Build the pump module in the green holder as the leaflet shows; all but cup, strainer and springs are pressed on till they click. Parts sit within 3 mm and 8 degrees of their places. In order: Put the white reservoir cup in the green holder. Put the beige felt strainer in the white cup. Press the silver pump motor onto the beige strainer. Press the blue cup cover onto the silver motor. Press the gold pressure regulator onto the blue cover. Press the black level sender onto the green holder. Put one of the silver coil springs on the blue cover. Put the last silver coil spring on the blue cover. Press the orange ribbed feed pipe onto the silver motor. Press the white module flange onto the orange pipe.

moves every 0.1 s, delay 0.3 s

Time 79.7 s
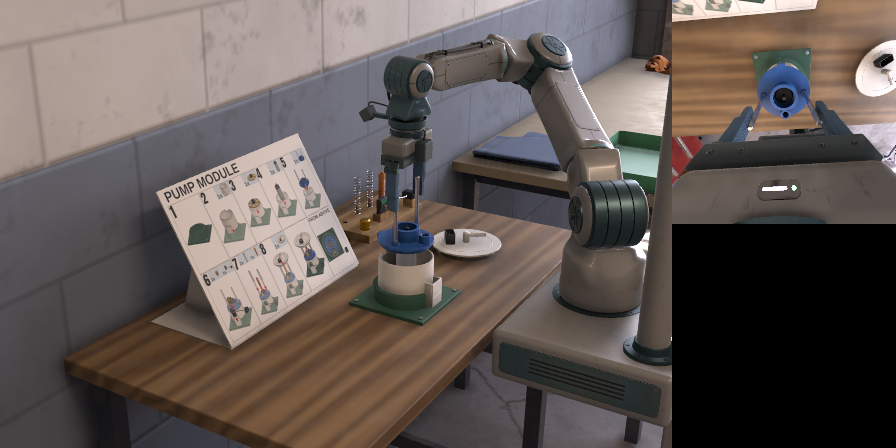C522 R530652653499600501553499585089e600599707

R500506500
R500506500
R500506500
R500505500
R500505500e498504502
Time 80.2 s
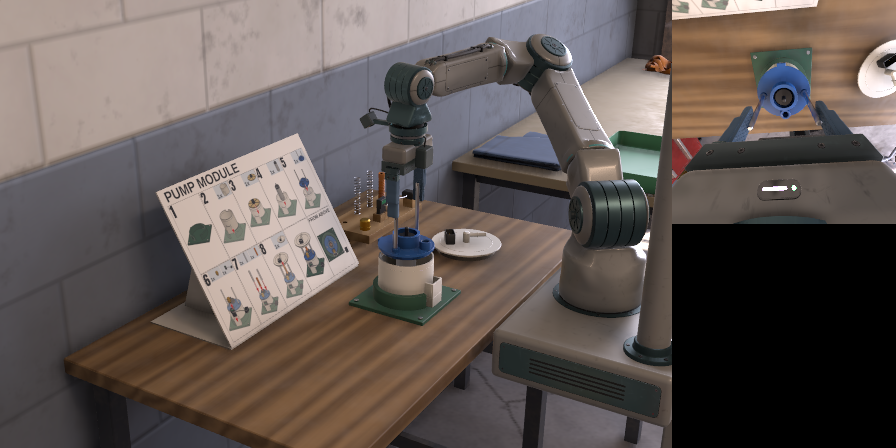C522 R530655653499600501553500585089e600600707

R500505500e498505503
R501506500
R501506500
R500507500
R500507500
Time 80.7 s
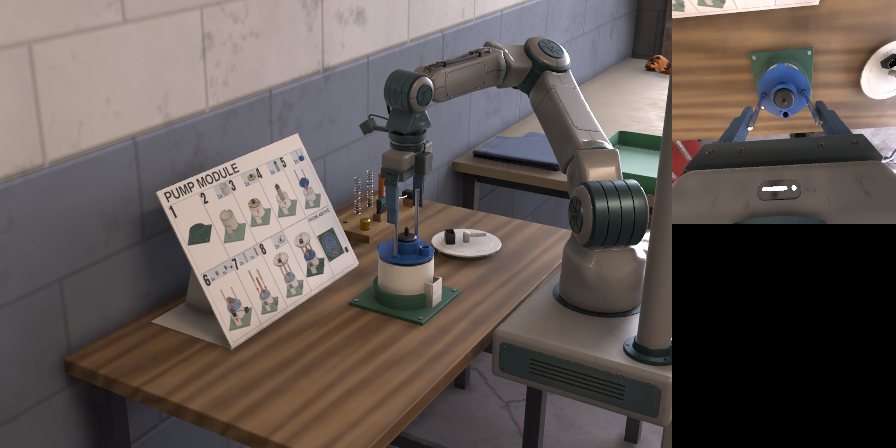C522 R530658653499600501553500585089e599601708

R500509500
R500511500
R500513500
R500515500
R499499500
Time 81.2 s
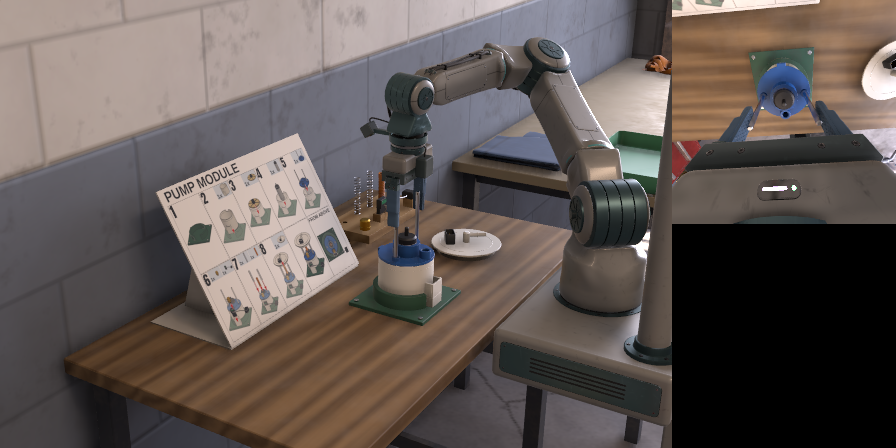C522 R530659653498600501553500585089e599601708

hold
hold
hold
hold
R500498501
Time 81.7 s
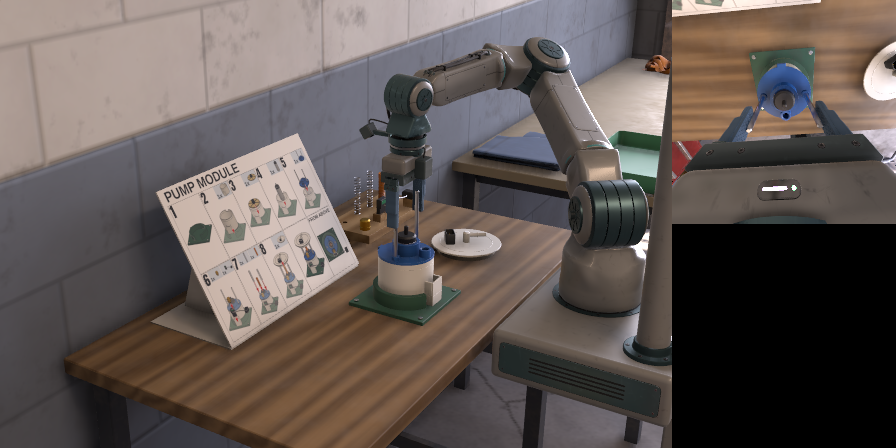C522 R530659653499600501553500585089e599601708

hold
R501496501
R501495500
hold
hold
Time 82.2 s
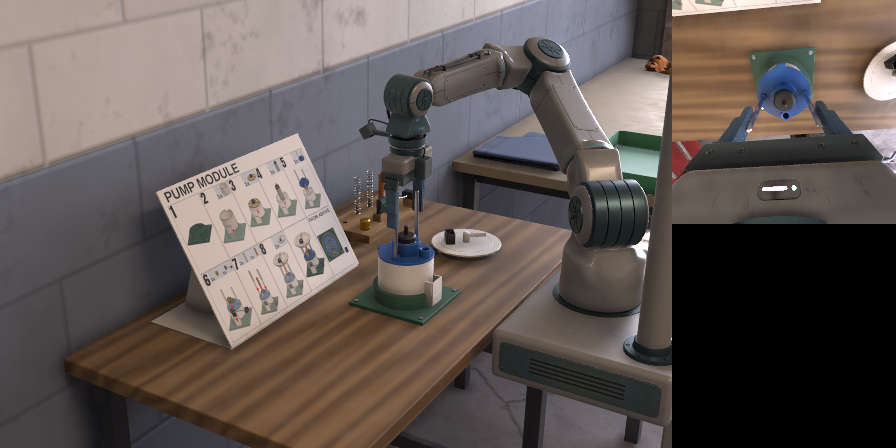C522 R530659653499600501553500585089e599601708

hold
R500500501
R500501501500501499517
hold
R501499500501500500500
hold
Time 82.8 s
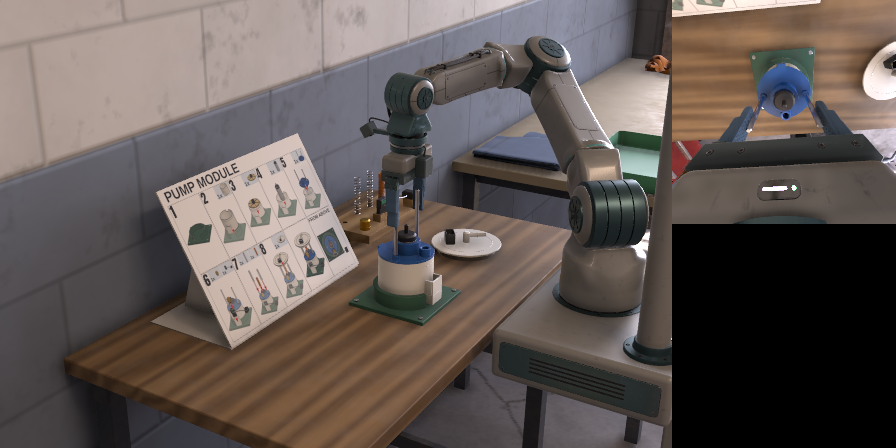C522 R530659653498600501553500585089e600600708

hold
hold
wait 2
R500493500e499501500
R499485500
R499476500
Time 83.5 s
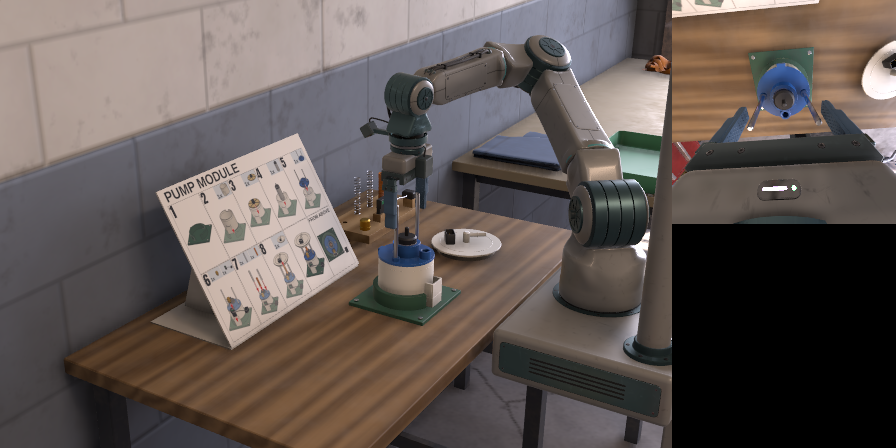C522 R530659653499600501553500585106e600600708

R498471502500500500496e502490495
R491475511e500495498
R484484523499500499490e497502501
R480498536e497509505
R480508543500500500493e499515508
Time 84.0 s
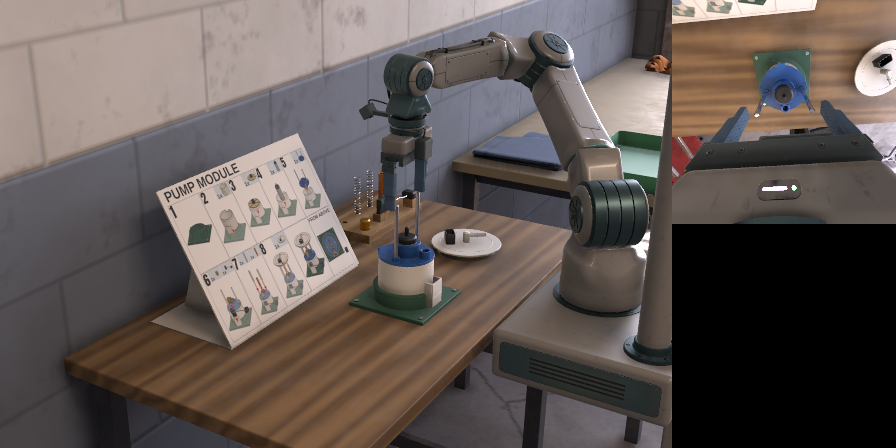C522 R530650653498600501553500585104e600598706

R483517549e503519511
R487522552500501500492e506519511
R490525553e510508506
R491526553500500500492e509507505
R492526553e506512507
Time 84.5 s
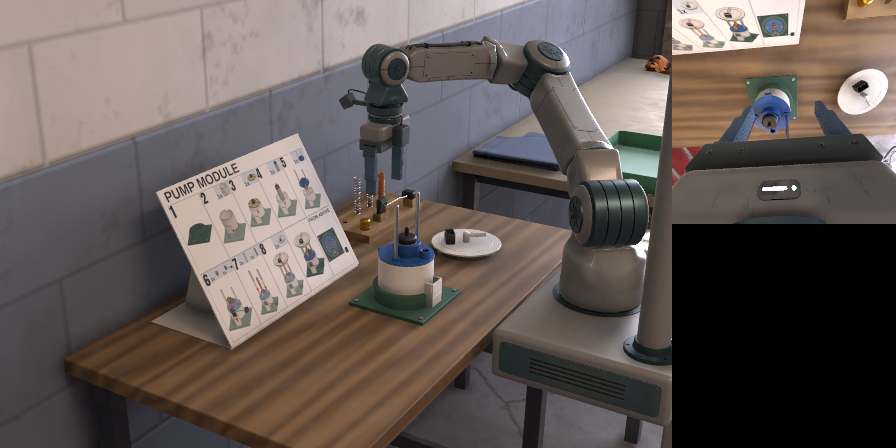C522 R520651673499600500553500585079e600603709

R493528553500500500493e504518509
R494529553e503509504
R495529551501501500493e500508503
R494529550e497512504
R494532549500500501494e494510503
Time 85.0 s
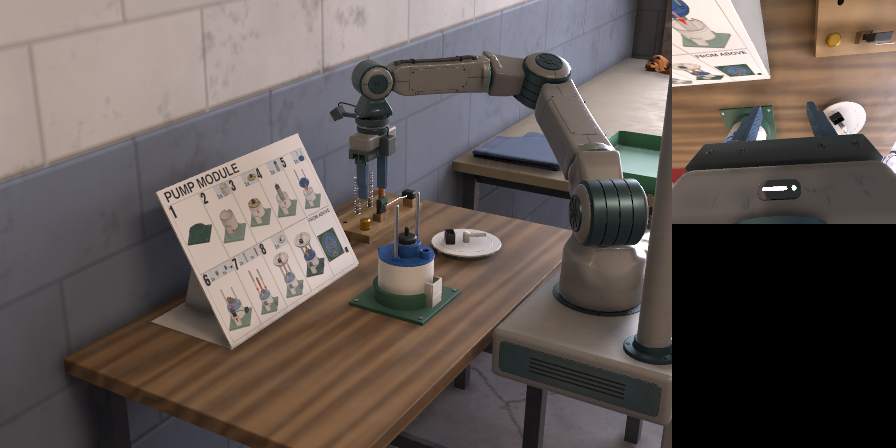C522 R516664700500600499554500584064e603609713

R494535547500500500500
R495537542e490513503
R496539529e490508501
R498537516e493504500
R499528505e496506501
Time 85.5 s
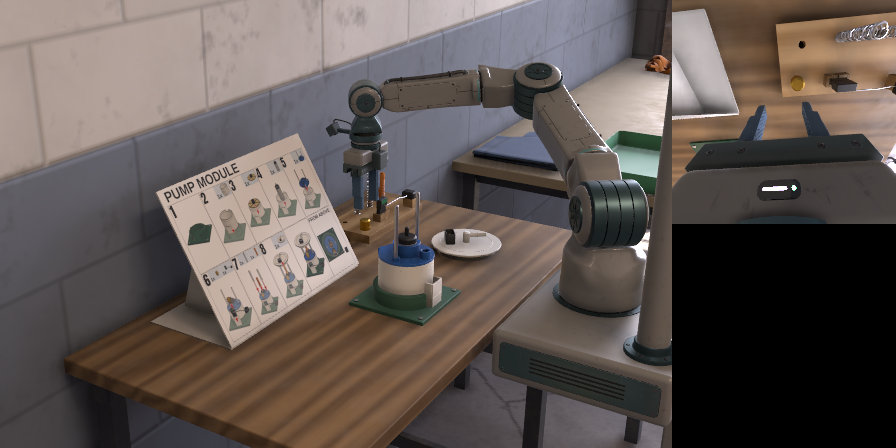C522 R513680725501600499555500584051e601615715

R500521501e499507502
R500511500
R500504500
hold
hold
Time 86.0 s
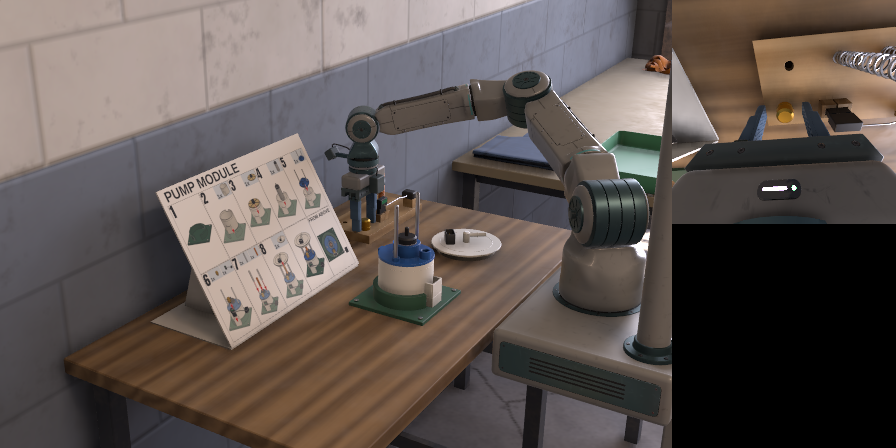C522 R512696731500600500554500584051e597619716

hold
R500499500
R501499500500501501460
R501499501500501501460
R501499501500500500460
R499500500500500500490
R499499499500500500490
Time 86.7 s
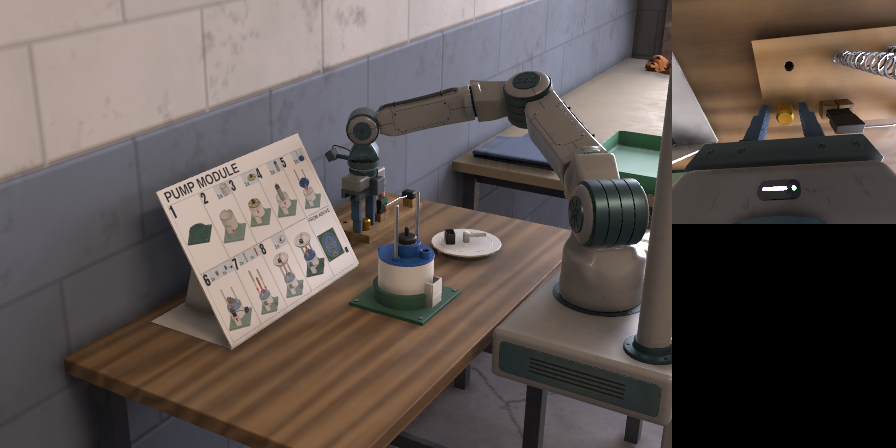C522 R512696731500600500555500583027e597619716

R500493500500500500490
R500483500
R500469498
R501456495
R502447488
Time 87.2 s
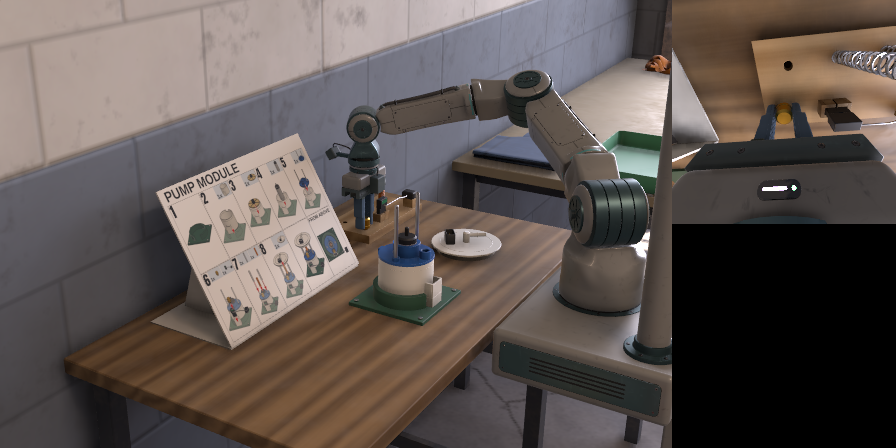C522 R512695731500600500555500583022e598619716

R504446480
R506449471
R508455463
R510462456e512474487
R511468451
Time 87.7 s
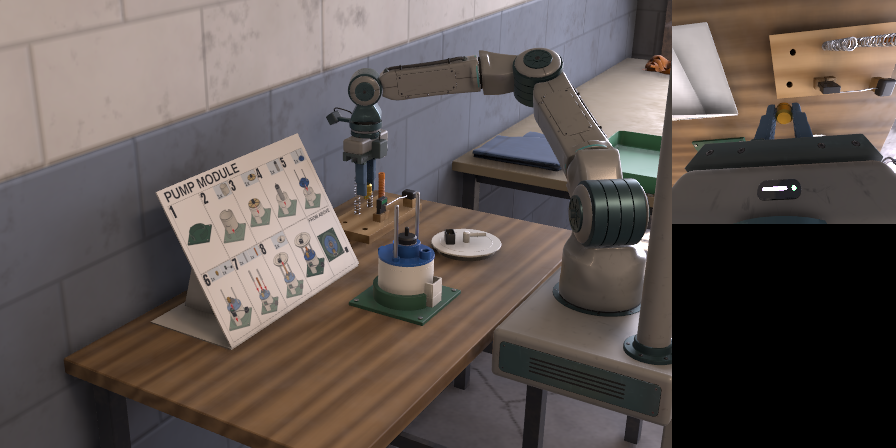C522 R513671725500600500555500583022e600607712

R511475448
R511479445499500499500
R512482443
R513483444e508480485
R514484444e508481485
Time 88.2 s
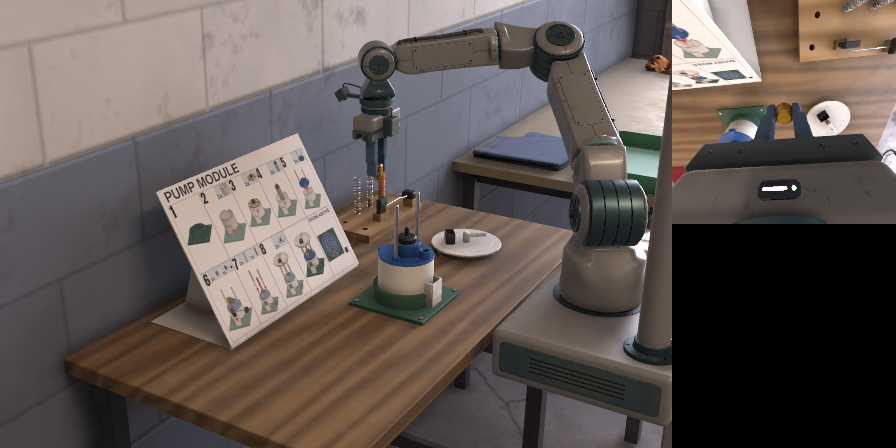C522 R518654702500600501555500584022e607593704

R514485444e506482484
R515485444e506481482
R517485444e506482482
R519486449e507484484
R520491455e508487487
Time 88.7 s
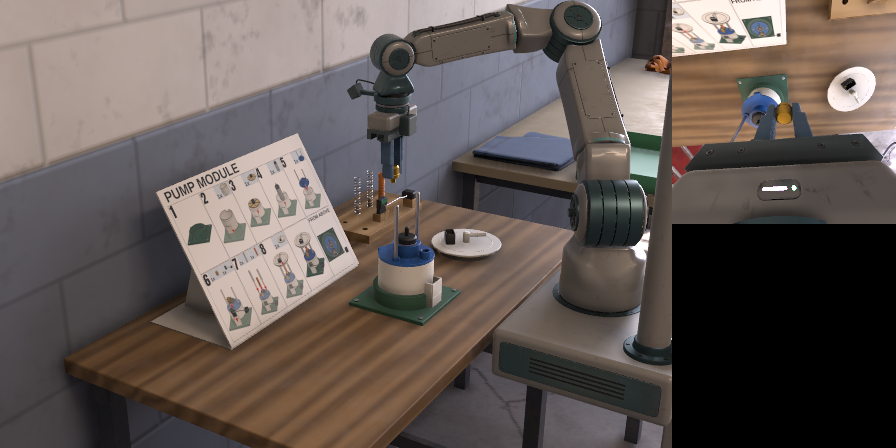C522 R526646674500600500555499584022e611582696

R519502465499499499500e507493492
R517516475e504497497
R512531484e499501501
R508541490e494503504
R505545494e490505505
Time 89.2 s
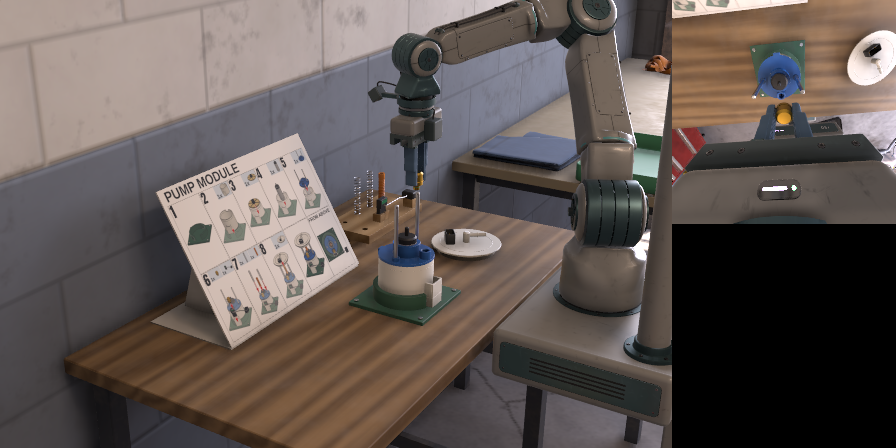C522 R535643652501600500554499584022e614574688

R503542497e488504504
R501533499e489503503
R500522500e492503502
R500511500e496502501
Re499501501
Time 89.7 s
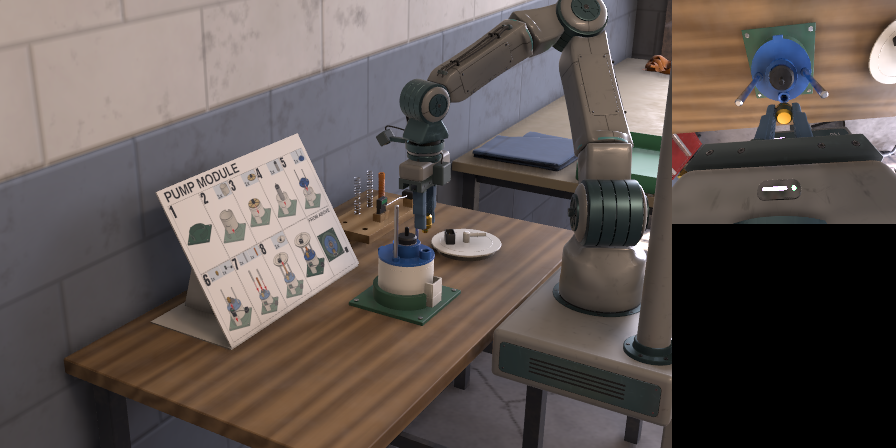C522 R539663648502600500554499584022e611576689

R500500500
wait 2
R500501500
R501502499501500501500
R501504499
R501504499
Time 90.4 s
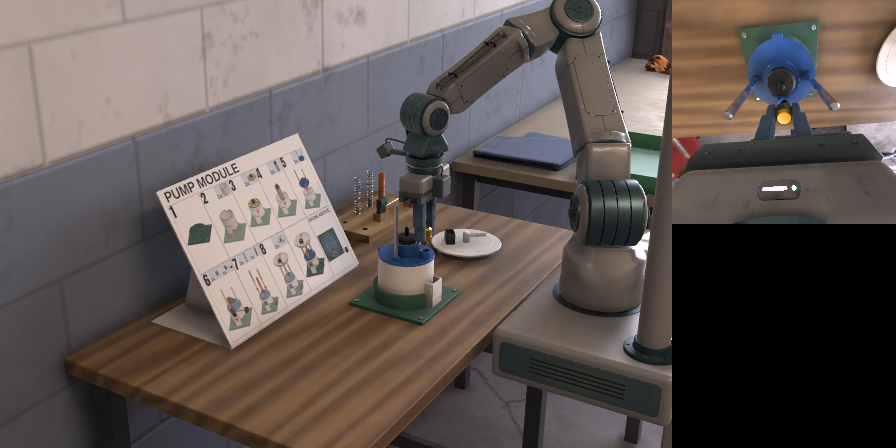C522 R539667648501600500554500584022e609576690

R501505500
R501505500
R501506500
R500506500
R500505500
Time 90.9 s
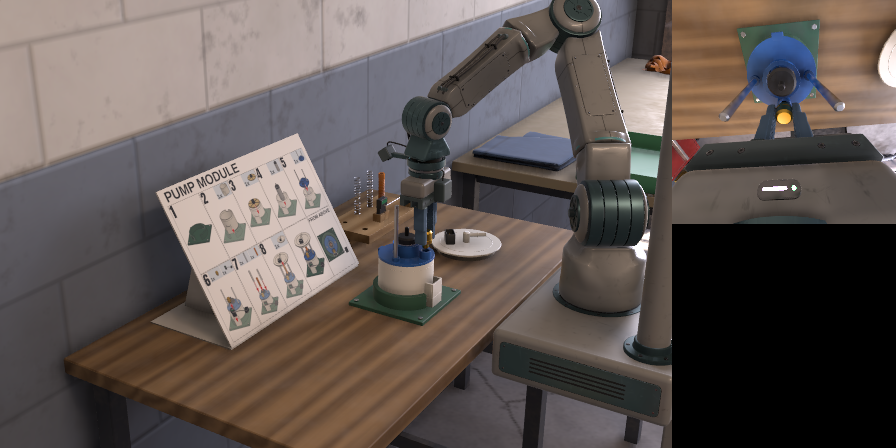C522 R539669647500600501554499584022e608576690

R500505500
R500506500
R500506500
R500506500
R500508500
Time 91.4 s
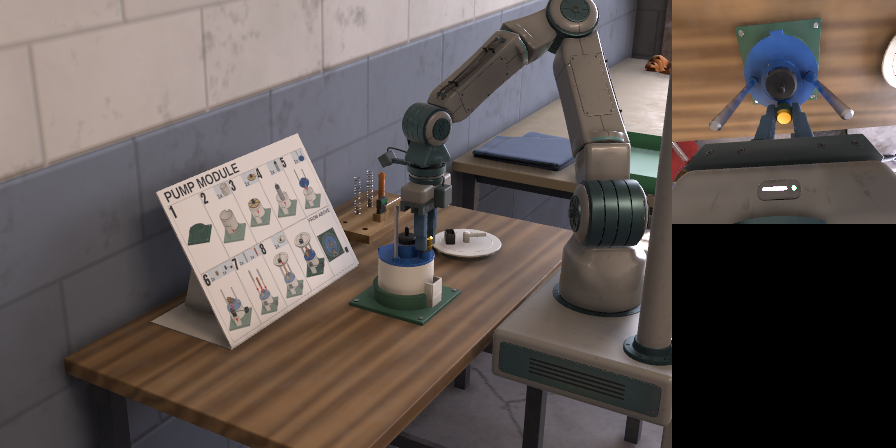C522 R539672647500600500554499584022e607576690

R500510500
R501511500e495504504
R499500500e501500500
R500499500e501498498
hold
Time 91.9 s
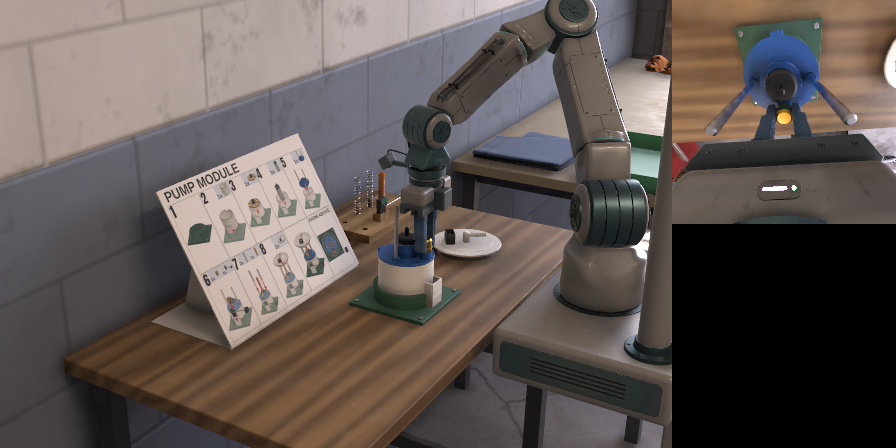C522 R539673647500600500554500584022e606576690

hold
hold
R500499500500500500500
hold
R501498500
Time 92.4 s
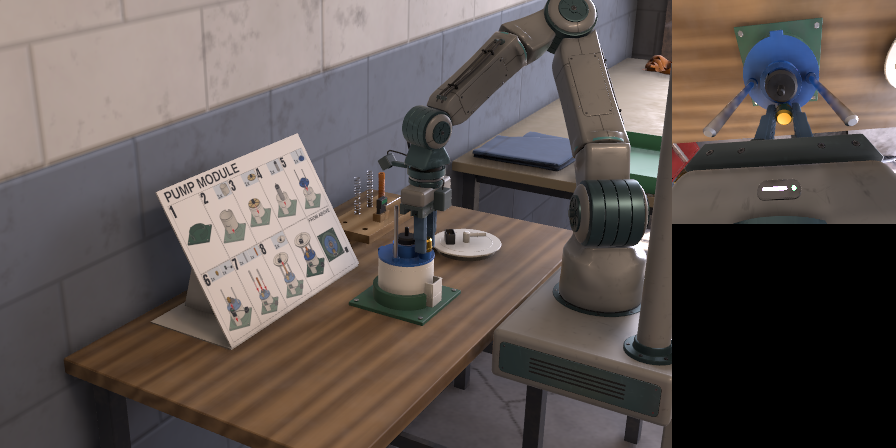C522 R539673647500600500554500584022e606576689

R501496500
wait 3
R500500499
R501501500500501500515
R501500500
R501498500500500500500
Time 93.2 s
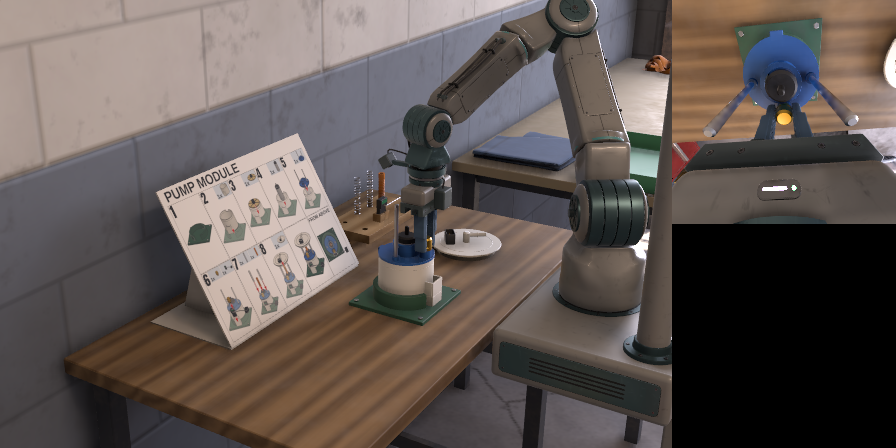C522 R539672647500600500554500584022e607576689

hold
hold
hold
R500494500
R500486500
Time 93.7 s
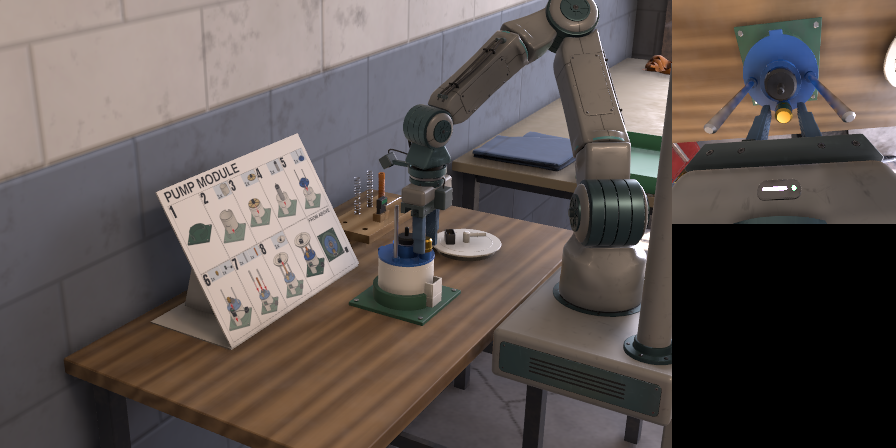C522 R539672647500600500554500584037e607576689

R500471500e513497498
R499459501e516497498
R497450504e518497497
R496448507e516497496
R494453513e511499498
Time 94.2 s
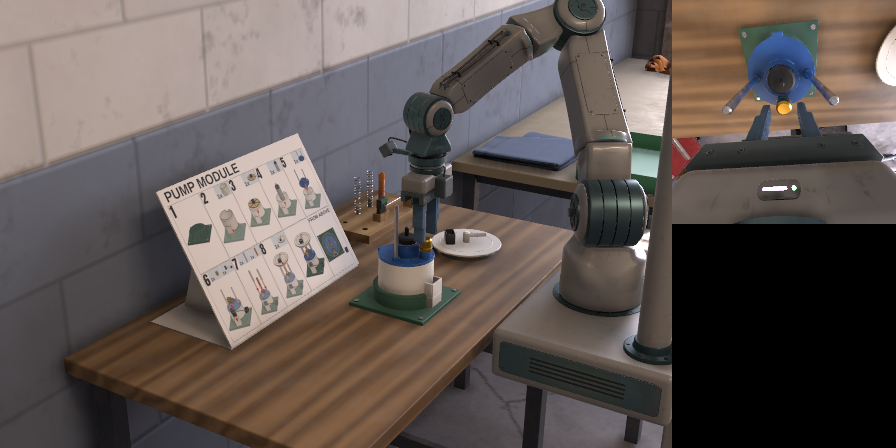C522 R539664647500600500554500584037e610575689

R491463521500500499503e505501501
R487482531e499505506
R484499538500500500503e495509511
R484512545e495513515
R486517550e496516517
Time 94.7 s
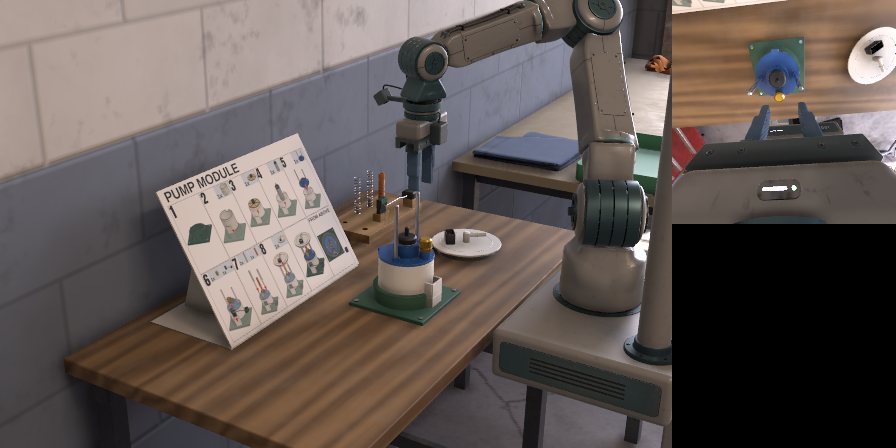C522 R536642654500600500554500584040e617574688

R489520552e497518518
R491521552500500500504e498519518
R493522552e498520518
R494523553e498521517
R495523553e498522517
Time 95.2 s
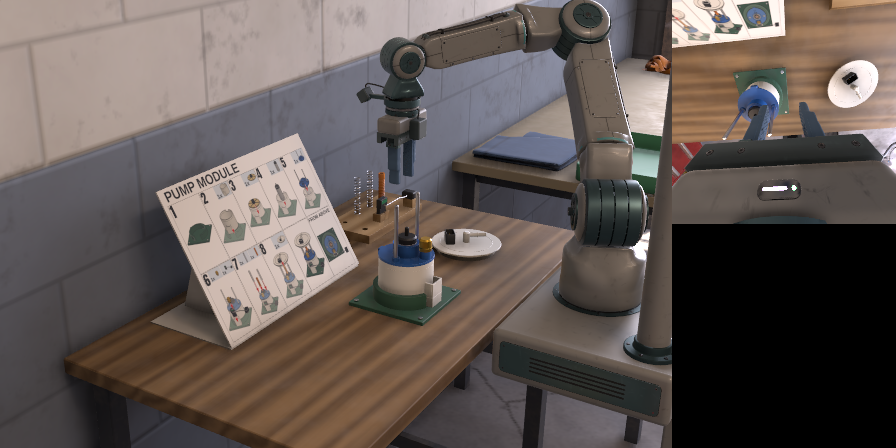C522 R529649677500600500554500584047e615581695

R495523553501501500503e498522516
R496522552e497522516
R496523552
R497523552
R497524552501500501504
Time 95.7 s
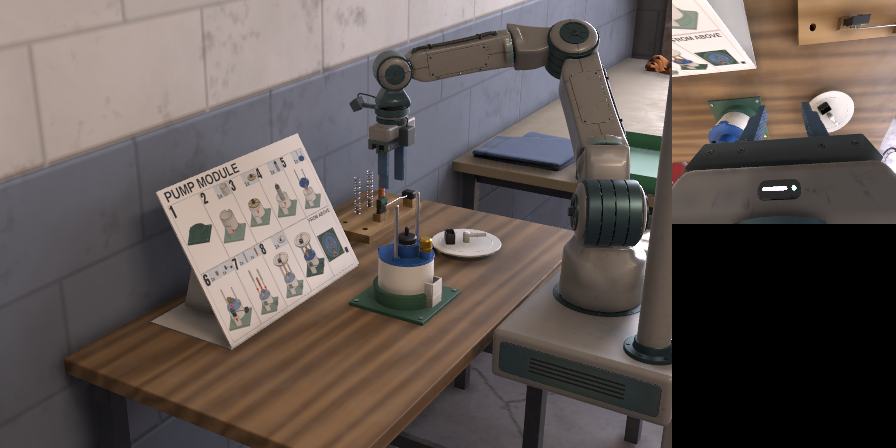C522 R526660704501600500555500584050e614592704

R497524551
R497524551
R497524547
R497523541
R498521527
